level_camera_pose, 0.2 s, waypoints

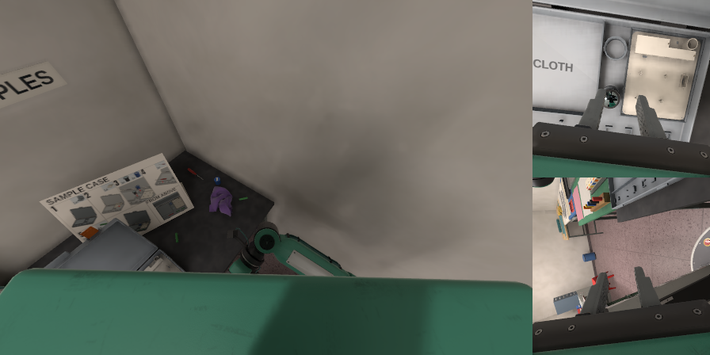R -121 606 42, -60 50 -63, 24 86 46, 36. L -431 743 43, -21 97 14, 60 1 80, 42. Base. Camera 820, 0 80 60, 100 0 0
R470652261440550437524586546036 L392686261479597514560501580042 B500500500

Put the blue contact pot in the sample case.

L396682274481597517571501571050
